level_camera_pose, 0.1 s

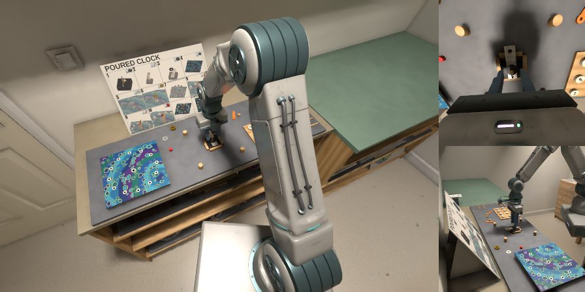R -28 629 520, 0 100 0, 91 0 42, 35. Base. Camera 697, 0 80 59, 100 0 0
R493657380500600500591500542035 B500500500

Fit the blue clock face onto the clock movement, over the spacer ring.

R492650374511599497588491546030
